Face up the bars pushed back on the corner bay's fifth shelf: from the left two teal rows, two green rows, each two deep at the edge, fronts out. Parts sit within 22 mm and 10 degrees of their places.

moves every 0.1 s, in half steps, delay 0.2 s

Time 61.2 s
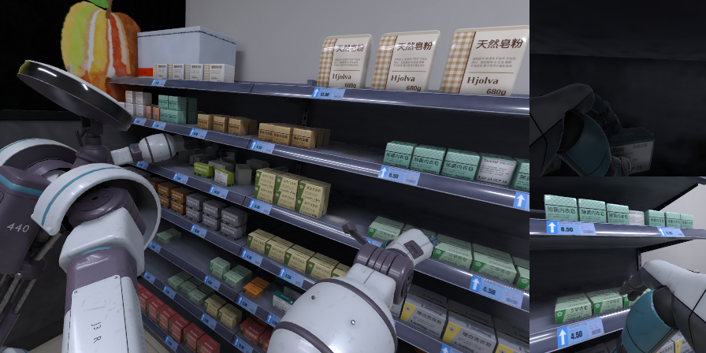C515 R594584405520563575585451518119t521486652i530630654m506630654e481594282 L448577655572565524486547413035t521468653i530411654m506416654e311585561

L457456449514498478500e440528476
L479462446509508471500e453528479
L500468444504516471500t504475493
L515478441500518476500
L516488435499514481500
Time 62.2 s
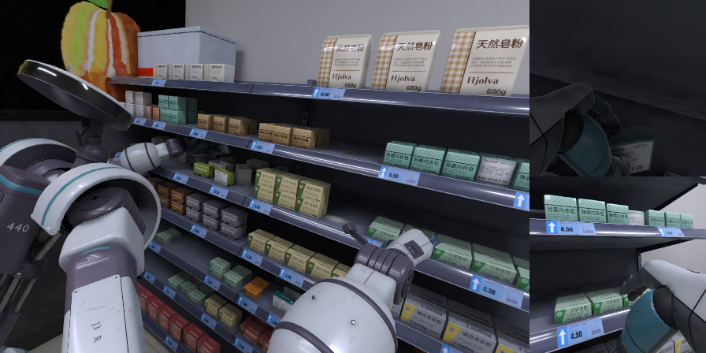C515 R594584405520563575585451518119t521486652i530630654m506630654e481594282 L441564625589534529503559420035t521468653i530411654m506416654e293603552

L465512412488490489500e462530470
L455508419481486494500e460506477
L446504430474482498500e457484484
L437504449473480504500e458468488
L431504468474478508500e460460491
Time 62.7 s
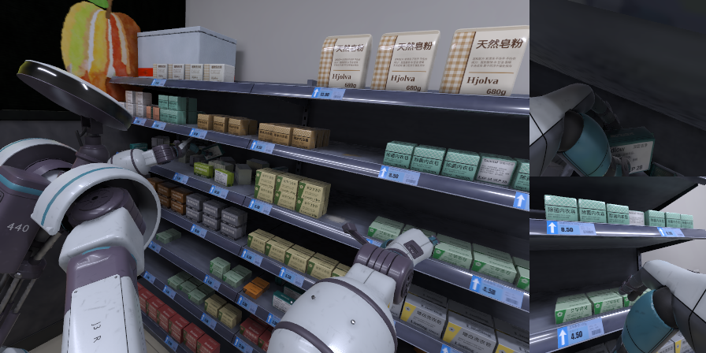C515 R594584405520563575585451518119t521486652i530630654m506630654e481594282 L431566605590529534516551415035t521468653i530411654m506416654e284611545

L424512482474474516500e461456493
L423520488474472523500e469456497
L436528486476474529500e486462505
L453536482477476533500
L467538484480476534500
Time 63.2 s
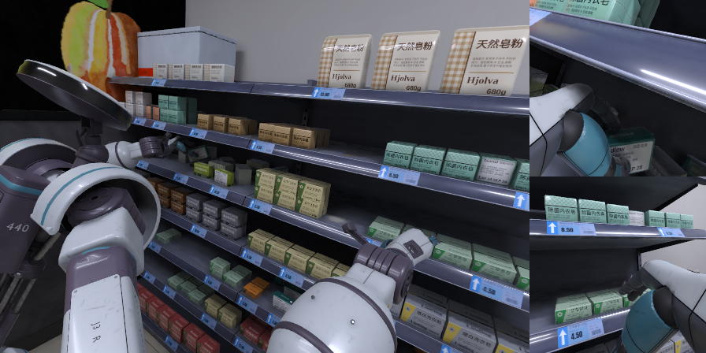C515 R594584405520563575585451518119t521486652i530630654m506630655e481594282 L412570598577546544531534411035t521468653i530411654m506416654e273602542

L479536488481478533500
L488536494485484528500
L493532500489488522500
L494528502494490516500
L497520502495492511500
